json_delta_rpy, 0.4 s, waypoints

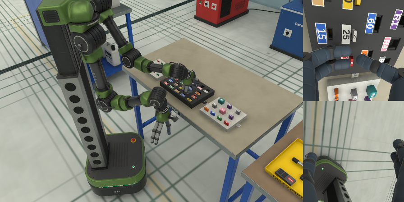R 379 -447 77, -14 -43 -89, -57 -70 43, 126, tips 0 -75 146, 12 74 147, -12 74 147. L 597 -85 63, 20 13 -97, 81 54 23, 7, tips 0 13 126, 12 -12 129, -12 -12 130. Base. Camera 344 -1299 1080, 0 75 -66, 100 -6 -7

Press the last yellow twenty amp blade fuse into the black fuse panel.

{"right": {"position": {"x": -0.1, "y": 0.7, "z": 0.2}, "rotation": {"roll": -0.1, "pitch": 0.0, "yaw": 0.0}, "index": {"index_x": 0.0, "index_y": -0.1, "index_z": 0.0}, "middle": {"middle_x": 0.0, "middle_y": -0.1, "middle_z": 0.0}}, "left": {"position": {"x": -101.9, "y": 138.1, "z": 0.6}, "rotation": {"roll": -4.3, "pitch": 6.6, "yaw": -0.7}, "grip": 0.10, "thumb": {"thumb_x": 0.0, "thumb_y": 3.0, "thumb_z": 3.4}, "index": {"index_x": 0.0, "index_y": -2.8, "index_z": 0.5}, "middle": {"middle_x": 0.0, "middle_y": -2.8, "middle_z": 1.0}}, "base": {"forward": -0.1, "left": 0.2, "turn_left": 0.0}}
